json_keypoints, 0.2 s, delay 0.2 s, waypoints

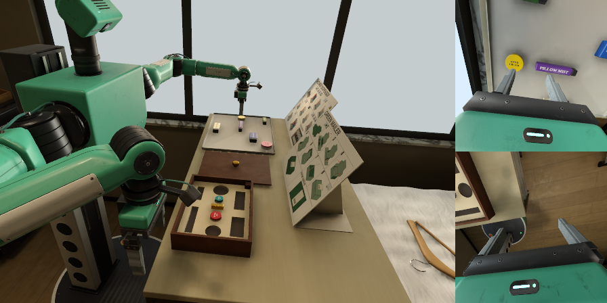R 404 -393 1033, 0 0 -100, 9 -100 0, 110. L 433 723 899, 0 -1 -100, 11 -99 1, 63. Base. Camera 608 -749 1469, -14 86 -49, 98 19 4
{"right": {"points": [403.9, -392.9, 1153.4, 398.5, -328.1, 1033.5, 410.4, -457.2, 1033.3]}, "left": {"points": [432.9, 724.5, 1019.4, 437.9, 681.6, 899.9, 429.0, 764.5, 898.9]}, "base": [0.0, 0.0, 0.000]}

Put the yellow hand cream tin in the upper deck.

{"right": {"points": [404.5, -393.2, 1153.5, 399.1, -328.3, 1033.7, 410.4, -457.5, 1033.3]}, "left": {"points": [430.8, 766.0, 1005.4, 435.9, 724.0, 885.6, 427.0, 806.9, 885.2]}, "base": [0.6, -0.7, 0.001]}
